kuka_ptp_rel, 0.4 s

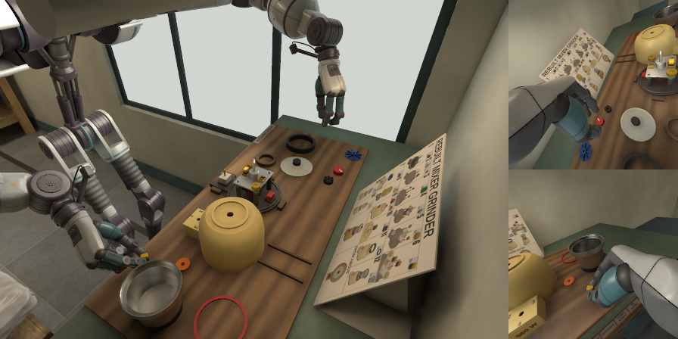R joints 79 76 -103 130 -8 -58 158, 577 -302 50, 51 48 -71, 68 -73 0, 0, tips 21 45 153, 24 72 155, 9 55 79. L joints 115 55 -108 85 107 -44 -21, 808 307 196, -1 1 -100, -72 70 1, 27, tips 21 -34 153, 34 -81 155, 9 -82 154. Torso joints 517. Base. Camera 1026 -508 629, -40 67 -62, 87 50 -2

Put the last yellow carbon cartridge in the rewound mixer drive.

R: PTP_REL {A1 -1.19, A2 -0.34, A3 0.11, A4 -1.28, A5 -1.04, A6 1.62, A7 1.93}
